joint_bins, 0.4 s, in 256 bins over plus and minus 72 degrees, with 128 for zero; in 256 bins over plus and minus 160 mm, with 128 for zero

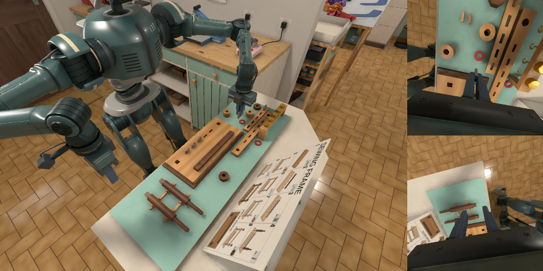R joints 96 80 -85 116 -85 99 -53, 372 -370 242, 0 0 -100, -100 0 0, 34. L joints 78 49 -90 105 80 -84 -34, 445 212 102, 0 0 -100, 100 0 0, 5. Torso joints 417. Base. Camera 762 -433 712, -43 52 -74, 78 62 -2

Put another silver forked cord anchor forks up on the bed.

128 128 128 128 128 128 128 79 129 109 125 136 125 125 155 1 128 128 128 128
